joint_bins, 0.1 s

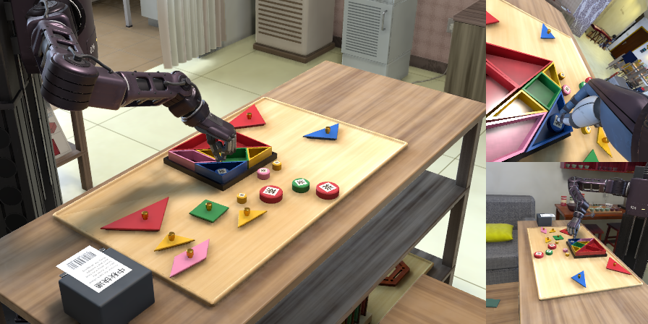R joints 98 77 -122 127 40 -50 69, 432 -266 67, 0 0 -100, 100 5 0, 0, tips 12 33 105, 14 44 106, 6 36 62, -8 34 55, -18 33 49. Torso joints 614. Base. Camera 459 -1608 838, 1 86 -51, 100 -2 -1

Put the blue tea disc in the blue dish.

126 129 127 126 125 132 127 0 128 129 127 128 127 127 128 128 127 128 128 128 128 128 128 128 128 128 128
